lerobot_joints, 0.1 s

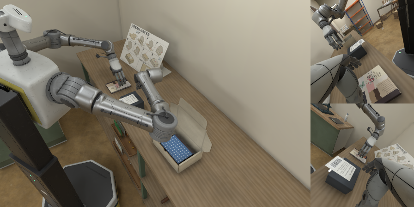R joints 17 76 -27 131 80 -54 -10, 492 -300 137, 0 1 -100, 50 87 1, 104, tips 8 -13 131, 25 115 133, 7 115 134, -11 117 130. L joints 69 32 -73 84 111 -62 -65, 593 -14 62, -2 -4 -100, 48 88 -4, 104, tips 8 18 128, 25 -121 130, 7 -121 131, -11 -121 127. Torso joints 812. Base. Camera -351 -871 1056, 62 36 -70, 50 -87 -1
{"right_j1.pos": 17.3, "right_j2.pos": 75.7, "right_j3.pos": -26.6, "right_j4.pos": 131.5, "right_j5.pos": 80.0, "right_j6.pos": -54.4, "right_j7.pos": -10.3, "right_grip.pos": 100, "right_thumb_x.pos": 8.4, "right_thumb_y.pos": -12.9, "right_thumb_z.pos": 131.3, "right_index_x.pos": 24.7, "right_index_y.pos": 115.0, "right_index_z.pos": 133.2, "right_middle_x.pos": 6.5, "right_middle_y.pos": 115.4, "right_middle_z.pos": 133.9, "right_ring_x.pos": -11.4, "right_ring_y.pos": 116.8, "right_ring_z.pos": 130.2, "left_j1.pos": 68.6, "left_j2.pos": 31.9, "left_j3.pos": -72.9, "left_j4.pos": 84.1, "left_j5.pos": 110.9, "left_j6.pos": -62.0, "left_j7.pos": -65.3, "left_grip.pos": 100, "left_thumb_x.pos": 7.9, "left_thumb_y.pos": 18.0, "left_thumb_z.pos": 128.5, "left_index_x.pos": 25.0, "left_index_y.pos": -120.5, "left_index_z.pos": 130.4, "left_middle_x.pos": 6.8, "left_middle_y.pos": -120.6, "left_middle_z.pos": 130.8, "left_ring_x.pos": -11.4, "left_ring_y.pos": -121.3, "left_ring_z.pos": 126.6, "t1.pos": 811.7, "forward.pos": 0.0, "left.pos": 0.0, "turn_left.pos": 0.0}

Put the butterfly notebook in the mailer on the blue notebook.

{"right_j1.pos": 17.4, "right_j2.pos": 75.6, "right_j3.pos": -26.7, "right_j4.pos": 131.4, "right_j5.pos": 80.0, "right_j6.pos": -54.5, "right_j7.pos": -10.3, "right_grip.pos": 100, "right_thumb_x.pos": 8.1, "right_thumb_y.pos": -13.5, "right_thumb_z.pos": 131.0, "right_index_x.pos": 24.7, "right_index_y.pos": 115.0, "right_index_z.pos": 133.5, "right_middle_x.pos": 6.5, "right_middle_y.pos": 115.4, "right_middle_z.pos": 133.1, "right_ring_x.pos": -11.0, "right_ring_y.pos": 116.6, "right_ring_z.pos": 129.9, "left_j1.pos": 66.7, "left_j2.pos": 30.6, "left_j3.pos": -73.2, "left_j4.pos": 82.0, "left_j5.pos": 109.8, "left_j6.pos": -61.7, "left_j7.pos": -67.4, "left_grip.pos": 100, "left_thumb_x.pos": 8.0, "left_thumb_y.pos": 18.0, "left_thumb_z.pos": 128.4, "left_index_x.pos": 25.2, "left_index_y.pos": -120.7, "left_index_z.pos": 129.8, "left_middle_x.pos": 6.8, "left_middle_y.pos": -120.4, "left_middle_z.pos": 131.2, "left_ring_x.pos": -11.3, "left_ring_y.pos": -121.4, "left_ring_z.pos": 126.4, "t1.pos": 811.6, "forward.pos": 0.0, "left.pos": -0.1, "turn_left.pos": 0.0}
